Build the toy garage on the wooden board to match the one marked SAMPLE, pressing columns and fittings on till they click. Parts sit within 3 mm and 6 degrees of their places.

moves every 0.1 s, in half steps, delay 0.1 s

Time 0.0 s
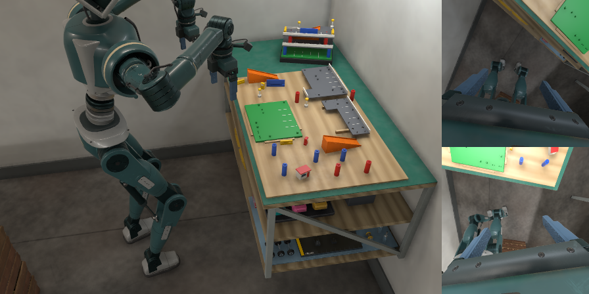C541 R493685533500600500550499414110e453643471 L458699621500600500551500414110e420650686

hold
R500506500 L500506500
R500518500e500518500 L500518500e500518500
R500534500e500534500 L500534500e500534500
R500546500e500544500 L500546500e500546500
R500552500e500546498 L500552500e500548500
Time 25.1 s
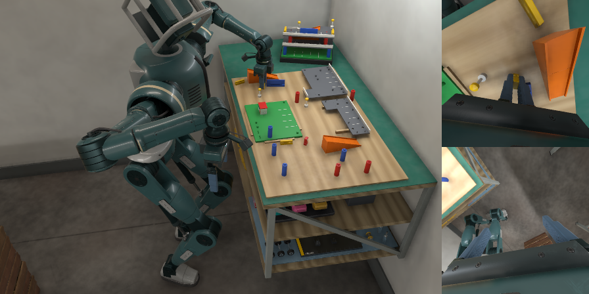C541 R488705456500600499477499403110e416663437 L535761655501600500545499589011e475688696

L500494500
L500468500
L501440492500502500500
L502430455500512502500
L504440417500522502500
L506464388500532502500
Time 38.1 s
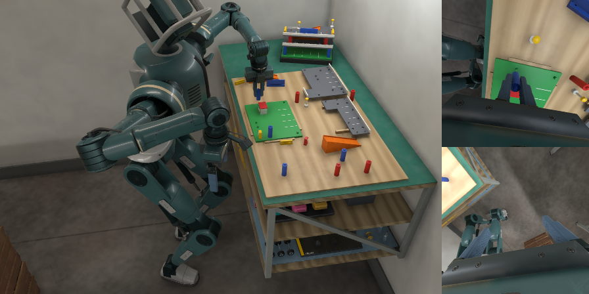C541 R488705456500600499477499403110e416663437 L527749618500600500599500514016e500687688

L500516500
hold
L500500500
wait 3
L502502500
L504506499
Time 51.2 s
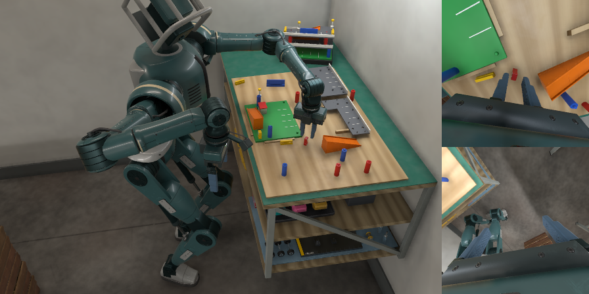C541 R488705456500600499477499403110e416662437 L569754554500600500590500456028e541690623

L498530498
L500518500
hold
hold
L500500500500500500472
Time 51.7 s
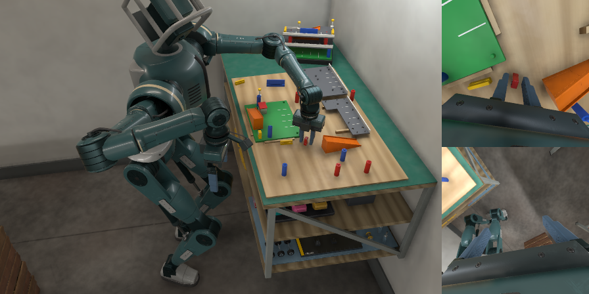C541 R488705456500600499477499403110e416662437 L569761554500600500590500456028e541693622

hold
hold
hold
hold
hold
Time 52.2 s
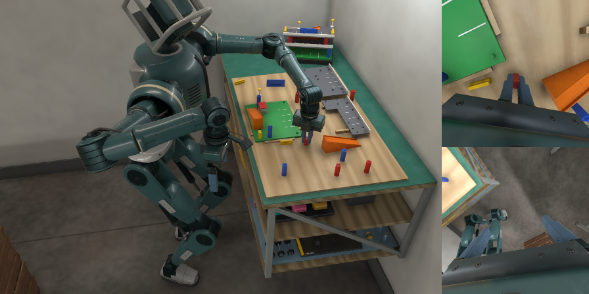C541 R488705456500600499477499403110e416662437 L569761554500600500590500456011e541693622

L498496500
L490476503500496500500e501482508
L479454507500492500500e501466520
L450444519500482500500e498464541
L421448530500472502500
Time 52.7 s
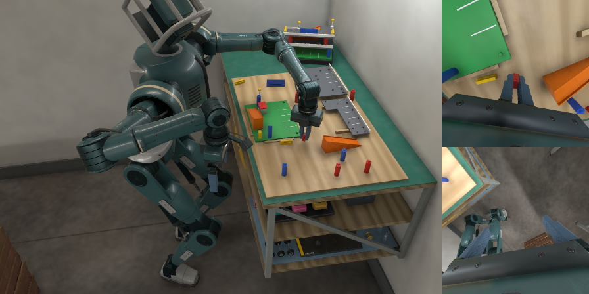C541 R488705456500600499477499403110e416663437 L566755555501600500591499459011e541690624

L408450536498464502500
L402454536500462502500
L400454537500460502500
L400458535500460502500
L398474537500462502500
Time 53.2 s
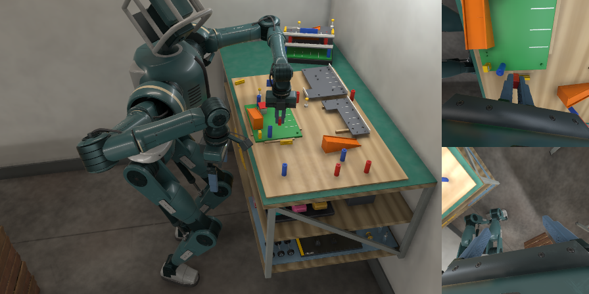C541 R488705456500600499477499403110e416663437 L541742565501600500600499492011e538683639

L404496536500466502500
L435536526500476502500
L469570511500488502500e501530504
Re498494500 L490576503
L496558501500498500500
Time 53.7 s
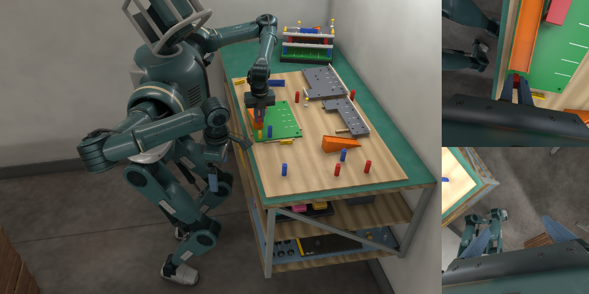C541 R488705456500600499477499403110e416663437 L524750572500600500599500513011e536684646

L498532500
L500516500
hold
L500502500
hold
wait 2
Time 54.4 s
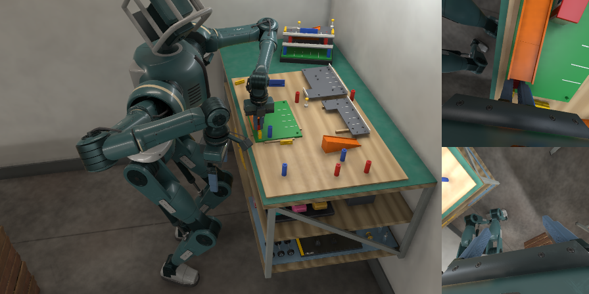C541 R488705456500600499477499403110e416662437 L524756572500600500599500514011e537688645

L500502498
L499502496
L500504498
hold
L500506502
L499508504
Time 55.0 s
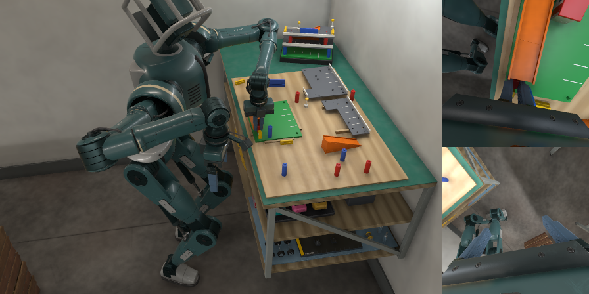C541 R488705456500600499477499403110e416662437 L524757571500600500599500514011e537688644

L498506502
L500506500
L500508500
L500510500
L500508500
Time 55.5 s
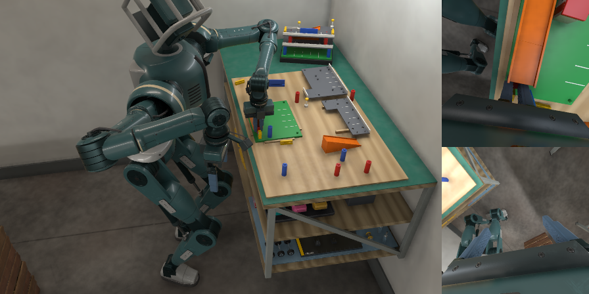C541 R488705456500600499477499403110e416662437 L524758572500600500599500514011e537689644

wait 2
L500512500
L500516500
L500518500
L500520500
hold
L500518500
L500506500
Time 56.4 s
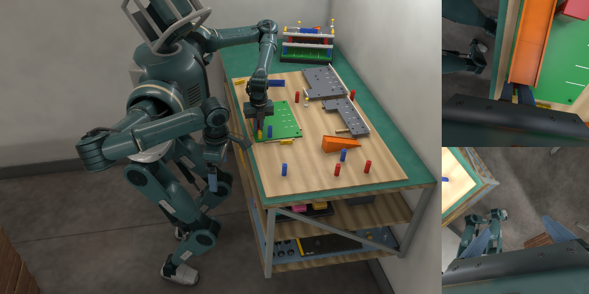C541 R488705456500600499477499403110e416662437 L524759571500600500599500514011e537690644

L500494500
L500492500
L500492500
hold
hold
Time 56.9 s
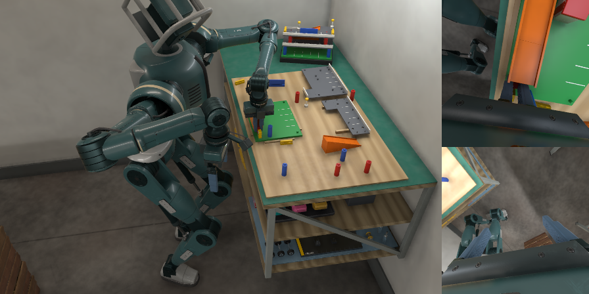C541 R488705456500600499477499403110e416662437 L524758572500600500599500514010e537689645

hold
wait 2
L500504500
L500508500502500500513
hold
hold
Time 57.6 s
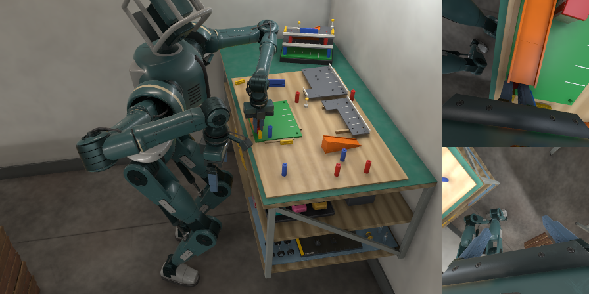C541 R488705456500600499477499403110e416662437 L524759571500600501599500514016e537690644

hold
L500496500
L500472500
L502444500
L500426500
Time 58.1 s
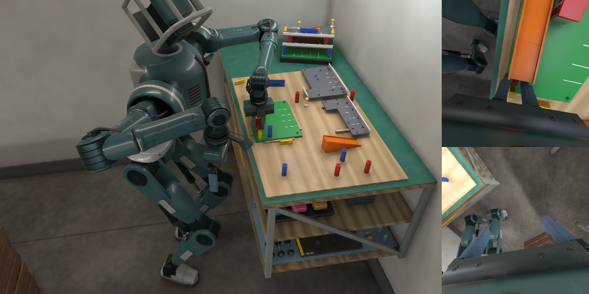C541 R488705456500600499477499403110e416662437 L524755572500600500599500514023e537689644

L500422500
L500434500
L500452498
L500476498
L500492500500500500500
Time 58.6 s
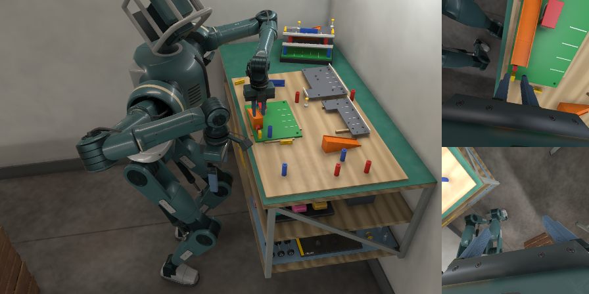C541 R488705456500600499477499403110e416662437 L524738572500600500599500514023e536680646

hold
hold
hold
B498501494
B496503482
L500500500 B494506469
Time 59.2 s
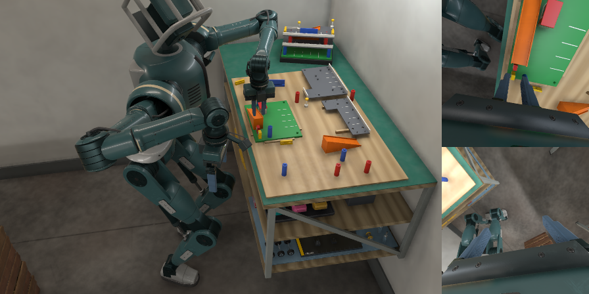C541 R486705455500600499476499403110e415662437 L524738571500600500599500513023e536679645

B493509457
B491511447
B489512438
B488513431
B487514426
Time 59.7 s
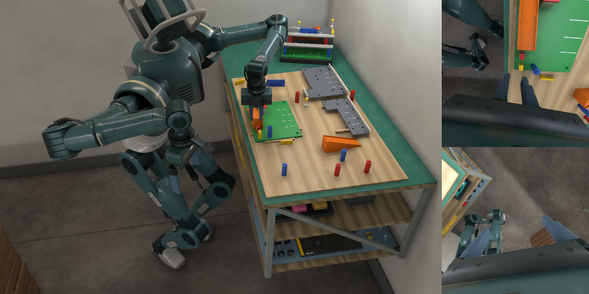C541 R462705455500600499459499409110e391662449 L520738561500600500600500494023e545679633

B486515424
B486515422
B487515424
B488514429
B489513435
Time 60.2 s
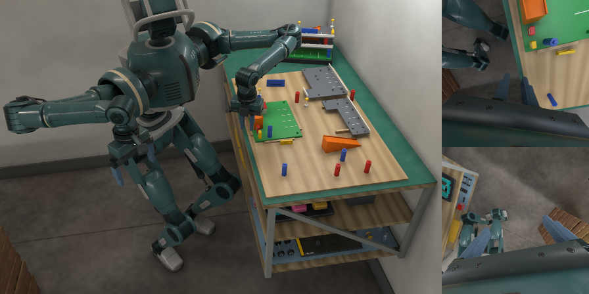C541 R425705462500600499435500424110e356662476 L511738548500600500594500466023e555679611

B490511443
B492509453
B494506464
B496504476
B498502489
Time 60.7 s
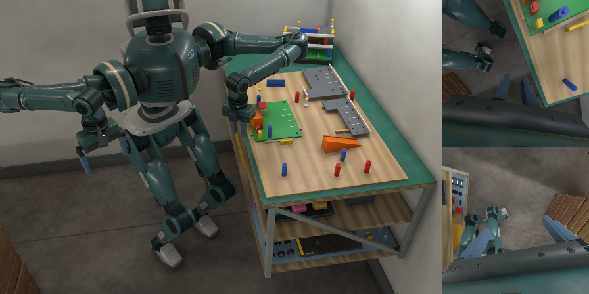C541 R403705473500600499422499437110e336662501 L503738542500600500587500450023e558679593

hold
hold
hold
hold
L522494487500508500510
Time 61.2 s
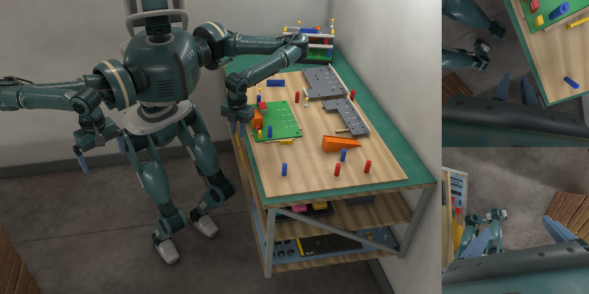C541 R402705473500600499422499438110e335662503 L503738541500600500586500449023e559679591

L548488471500516500500
L576498453500530500500
L596512440500542500500
L608520434500550500500
L610520434500552500500
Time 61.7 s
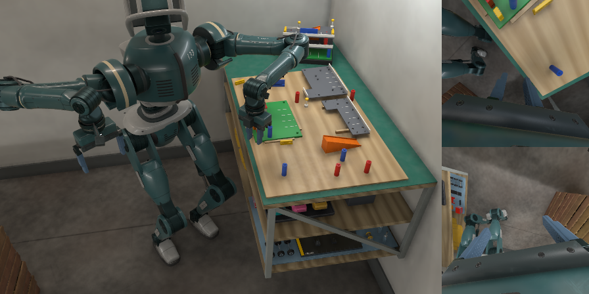C541 R402705473500600499422499438110e335662503 L520738530500600500571500429033e559681594

L604520436500548498500
L595522444500542498500
L571528457500530498500
L543532474500518498500
L520522487
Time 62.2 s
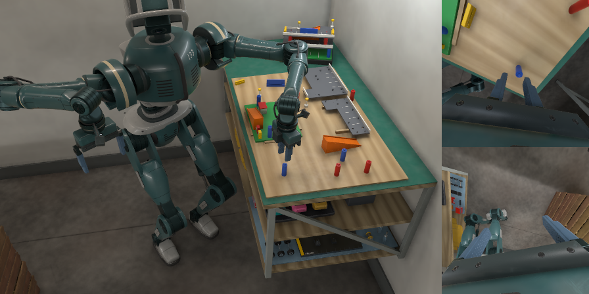C541 R402705473500600499422499438110e335662503 L543744515500600501541501409033e558685589

L505508495
L500502498
hold
hold
hold
L492526497498500500500
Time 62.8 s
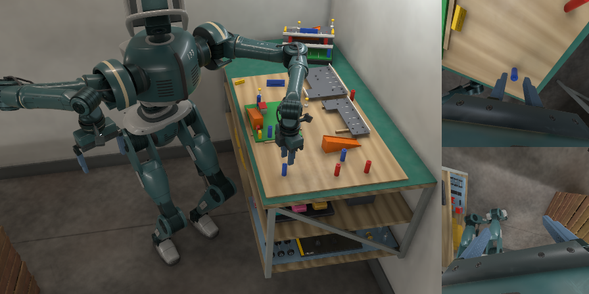C541 R402705473500600499422499438110e335662503 L544746514500600500539500408033e558686588

L485552494e497518492
L489560495e497518492
L498548498500500500466
L500528500
hold
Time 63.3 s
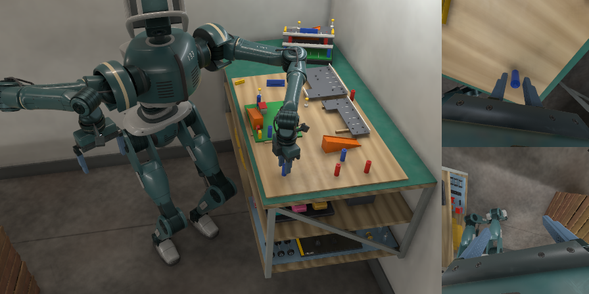C541 R402705473500600499422499438110e335663504 L542757513500600500539500408028e557690586

hold
hold
hold
L500496502
L501474510500504500500
L507452523500512500500
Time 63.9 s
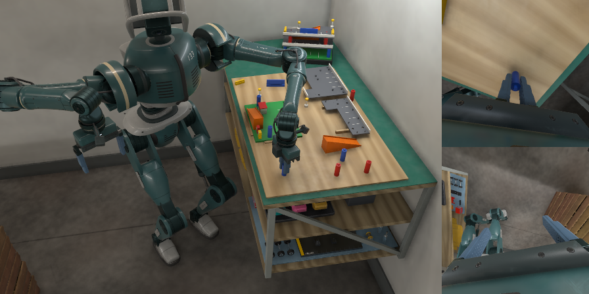C541 R402705473500600499422499438110e335663504 L542758514500600500539500408016e557691586

L521456560500532502500
L532474596500550502500
L537488616500562502500
L538494620502568500500
L538496620502572500500
